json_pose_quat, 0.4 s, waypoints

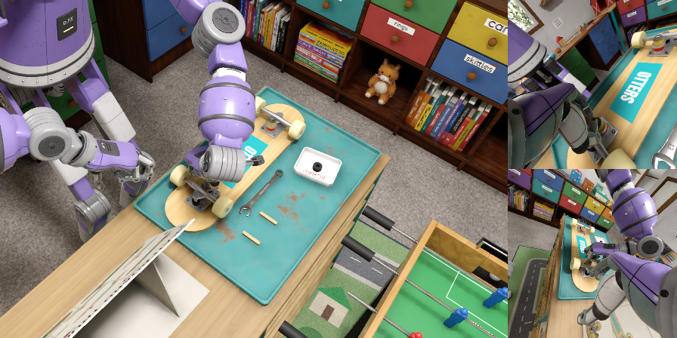R 334 -148 176, 0 -1 -100, 50 87 -1, 74, tips 14 2 124, 24 91 126, 7 92 125, -10 40 66. L 421 20 69, 0 0 -100, 91 -41 0, 3, tips 19 -34 106, 18 -58 108, 6 -44 63, -10 -42 56. Base. Camera 827 -477 967, -30 53 -79, 80 59 9
{"right": {"position": [0.334, -0.148, 0.176], "rotation": [0.000, -0.257, -0.966, 0.003], "gripper": 0.074, "thumb": [0.014, 0.002, 0.124], "index": [0.024, 0.091, 0.126], "middle": [0.007, 0.092, 0.125], "ring": [-0.010, 0.040, 0.066]}, "left": {"position": [0.421, 0.020, 0.069], "rotation": [0.001, -0.838, -0.545, 0.000], "gripper": 0.003, "thumb": [0.019, -0.034, 0.106], "index": [0.018, -0.058, 0.108], "middle": [0.006, -0.044, 0.063], "ring": [-0.010, -0.042, 0.056]}, "base": [0.000, 0.000, 0.000]}

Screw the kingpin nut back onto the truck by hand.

{"right": {"gripper": 0.075, "thumb": [0.015, 0.002, 0.124], "ring": [-0.010, 0.040, 0.065]}, "left": {"position": [0.423, 0.019, 0.068], "rotation": [0.001, -0.548, -0.836, 0.000], "gripper": 0.008, "thumb": [0.017, -0.031, 0.106], "index": [0.017, -0.063, 0.108], "middle": [0.006, -0.044, 0.070], "ring": [-0.010, -0.041, 0.062]}}
